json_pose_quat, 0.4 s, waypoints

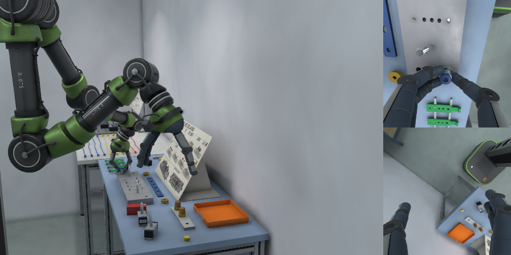R 401 -361 1147, 0 0 -100, -70 71 0, 126, tips 0 -75 146, 12 74 147, -12 74 147. L 393 559 857, 1 0 -100, -100 2 -1, 10, tips 0 14 144, 12 -13 146, -12 -14 146. Base. Camera 175 -1329 1453, 28 94 -21, 96 -29 0
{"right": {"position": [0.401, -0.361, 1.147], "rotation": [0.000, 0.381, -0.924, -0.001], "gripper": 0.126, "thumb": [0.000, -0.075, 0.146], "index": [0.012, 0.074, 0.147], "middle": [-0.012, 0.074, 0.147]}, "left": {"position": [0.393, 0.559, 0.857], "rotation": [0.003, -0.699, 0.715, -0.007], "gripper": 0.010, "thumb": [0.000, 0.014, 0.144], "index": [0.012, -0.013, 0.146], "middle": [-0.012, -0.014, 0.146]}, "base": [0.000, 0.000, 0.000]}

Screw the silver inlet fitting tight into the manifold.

{"right": {"position": [0.401, -0.360, 1.147], "rotation": [-0.001, 0.381, -0.924, -0.001]}, "left": {"position": [0.393, 0.560, 0.858], "rotation": [0.004, -0.522, 0.853, -0.002], "gripper": 0.000, "thumb": [0.000, -0.003, 0.136], "index": [0.012, 0.002, 0.139], "middle": [-0.012, 0.000, 0.141]}}
